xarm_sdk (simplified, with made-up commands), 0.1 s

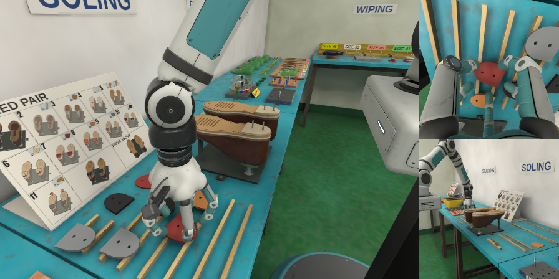R 482 296 845, 0 0 -100, 70 -71 0, 67, tips 0 -41 147, 39 -13 146, 24 34 147, -24 34 146, -39 -13 146. Base. Camera 293 574 1209, 36 -80 -48, -92 -40 -1
arm.set_servo_cartesian([482.4, 296.2, 844.8, -179.9, 0.0, 44.5])
arm.set_gripper_position(358)
arm.move_thumb(0.0, -40.9, 146.5)
arm.move_index(39.2, -12.8, 146.4)
arm.move_middle(24.0, 33.6, 146.7)
arm.move_ring(-24.5, 33.6, 146.4)
arm.move_little(-39.5, -12.6, 146.4)
base.move(0.0, 0.0, 0.0)

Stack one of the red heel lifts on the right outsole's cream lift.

arm.set_servo_cartesian([482.8, 296.4, 830.6, -179.9, -0.1, 44.5])
arm.set_gripper_position(359)
arm.move_thumb(0.0, -41.2, 146.6)
arm.move_index(39.9, -12.6, 146.3)
arm.move_middle(24.4, 33.1, 146.8)
arm.move_ring(-24.0, 33.1, 146.4)
arm.move_little(-39.1, -13.3, 146.9)
base.move(0.1, -0.2, 0.0)
